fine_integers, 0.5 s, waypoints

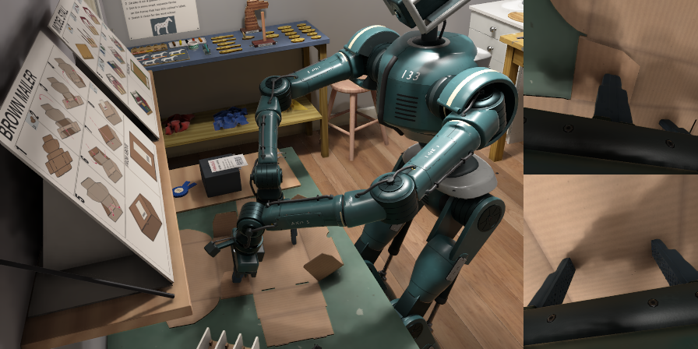R 489 19 15, 0 0 -100, 98 -21 0, 96. L 625 112 27, 19 -27 -94, -21 -95 23, 0. Base. Camera 850 1035 884, -28 -81 -52, -93 37 -9
48886,1898,1472,24464,19692,-13,9601,62522,11233,2689,28536,-2772,3174,0,0,0,0

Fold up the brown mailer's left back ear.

48856,1823,-527,24498,19659,-14,9617,64215,13387,10025,30216,-3286,2696,3000,0,-1,0
